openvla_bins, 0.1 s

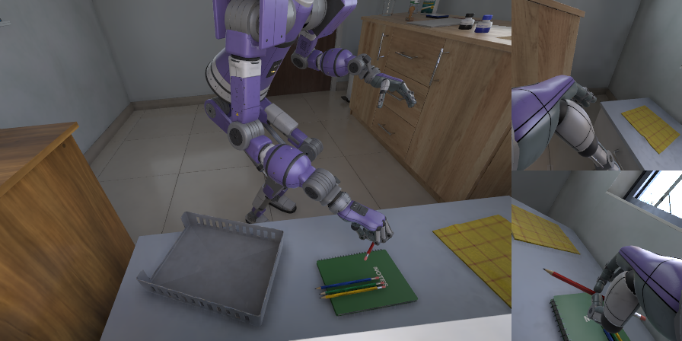R 327 197 671, 37 88 31, 71 -5 -71, 0, tips 18 36 106, 20 53 108, 6 44 64, -10 42 57. L 529 -252 930, 4 97 -24, -99 7 12, 96, tips 15 12 123, 21 -106 124, 4 -106 125, -13 -107 122. Camera 657, -7 -80 -59

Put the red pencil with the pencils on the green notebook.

120 133 125 133 143 136 0 128 128 128 128 128 128 128 128 128 128 128 128 128 128 128 128 128 128 255 128 128 128 128 128 128 128 128 128 128 128 128
